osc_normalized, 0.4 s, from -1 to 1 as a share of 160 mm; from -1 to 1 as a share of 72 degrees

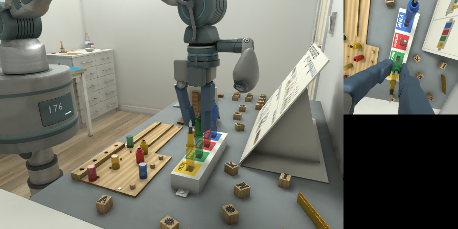R 752 -107 119, 2 1 -100, 100 -5 2, 20. Base. Camera 915 -613 336, -40 85 -34, 91 42 -2

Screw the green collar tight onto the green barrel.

[-0.018, -0.025, -0.002, 0.002, 0.002, -0.382, 0.69, 0.000, 0.000, 0.000]
